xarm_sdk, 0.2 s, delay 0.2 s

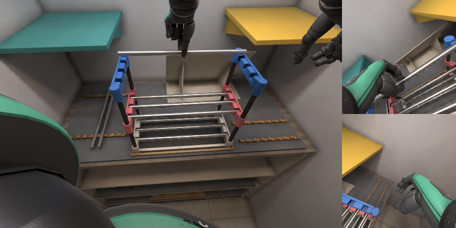R 478 -99 454, 24 9 -97, 46 -89 3, 27, tips 15 26 124, 23 67 125, 6 68 125, -10 40 66, -21 39 60. L 514 205 389, 0 0 -100, -87 -49 0, 11, tips 15 -34 124, 23 -60 125, 7 -60 125, -10 -43 56, -22 -42 51. Base. Head 26 49. Camera 72 34 624, 59 29 -75, 44 -90 0
right.set_servo_cartesian([478.0, -99.0, 453.9, 178.3, -14.8, 28.0])
right.set_gripper_position(239)
right.move_thumb(14.9, 25.8, 124.3)
right.move_index(23.3, 67.4, 124.9)
right.move_middle(6.3, 68.1, 125.0)
right.move_ring(-9.8, 40.4, 66.1)
right.move_little(-21.4, 39.1, 59.8)
left.set_servo_cartesian([513.5, 205.0, 388.9, 180.0, 0.0, -60.8])
left.set_gripper_position(97)
left.move_thumb(15.3, -34.1, 124.4)
left.move_index(23.4, -60.2, 125.3)
left.move_middle(6.6, -59.9, 125.3)
left.move_ring(-10.0, -42.6, 56.1)
left.move_little(-21.7, -42.3, 51.3)
base.move(0.0, 0.0, 0.0)
head.move(25.9, 48.6)

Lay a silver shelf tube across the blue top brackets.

right.set_servo_cartesian([477.9, -99.0, 454.0, 178.3, -14.8, 28.0])
right.set_gripper_position(240)
right.move_thumb(14.7, 25.5, 124.3)
right.move_middle(6.3, 68.2, 124.9)
right.move_ring(-9.8, 40.5, 66.7)
right.move_little(-21.0, 39.2, 60.4)
left.set_servo_cartesian([514.6, 204.1, 374.7, 180.0, 1.7, -61.2])
left.set_gripper_position(0)
left.move_thumb(16.2, -47.8, 120.3)
left.move_index(22.3, -53.9, 123.2)
left.move_middle(5.7, -52.3, 121.8)
left.move_ring(-10.1, -42.8, 55.8)
left.move_little(-21.2, -41.8, 51.7)
base.move(-0.1, 0.1, 0.0)
